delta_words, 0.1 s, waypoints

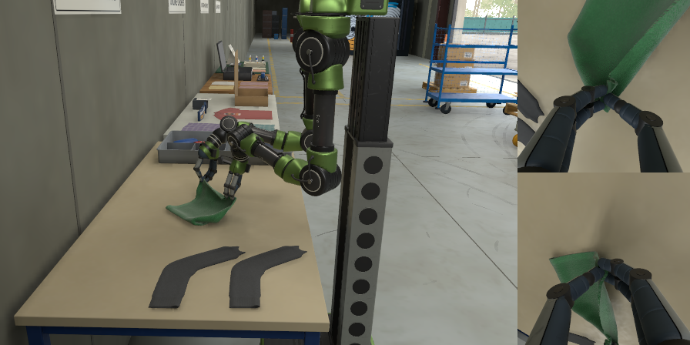R -213 642 1789, -19 97 -13, 80 23 55, 0, tips 0 -7 144, 12 0 146, -12 5 147. L -94 641 1613, -27 95 -16, 33 24 91, 0, tips 0 9 144, 12 -4 147, -12 -3 146. Base. Camera 1556, 1 32 95, 100 -2 0

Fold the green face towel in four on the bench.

R right 6 down 6 away 4 tipaway 0t500526484i500479488m500477487 L right 6 down 6 away 4 tipaway 0 open 1t500475485i500522487m500520489 B500500500
